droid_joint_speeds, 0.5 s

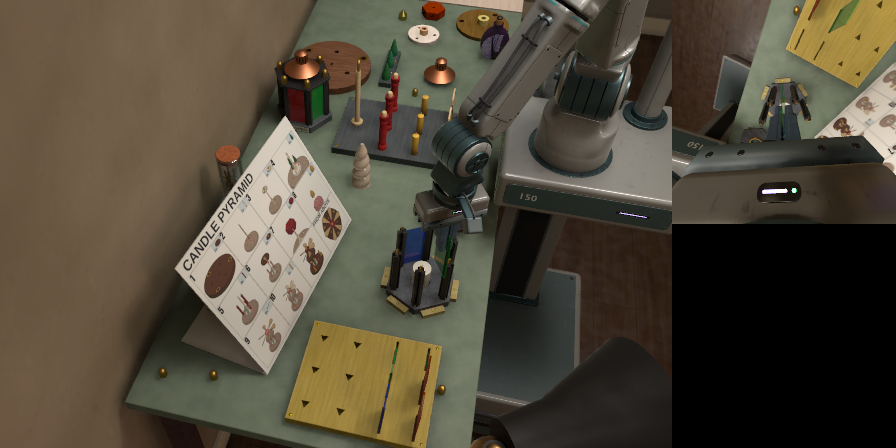R joints 10 19 -26 126 14 38 -76, 388 -212 230, 0 0 -100, 51 -86 0, 2. Torso joints 610. Base. Camera 1154 -212 1145, -63 -16 -76, -24 97 0

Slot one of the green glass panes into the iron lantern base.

[0.17, -0.30, 0.01, 0.24, -0.22, 0.01, -0.57, 1.00, 0.000, 0.000, 0.000, 0.000]
